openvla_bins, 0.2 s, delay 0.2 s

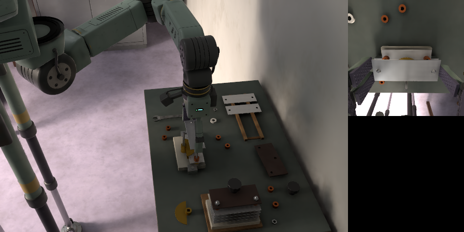R 53 44 927, 1 72 69, 13 68 -72, 103. Base. Camera 1528, -1 -73 -69

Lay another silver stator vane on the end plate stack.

128 131 131 128 128 128 210 128 128 128
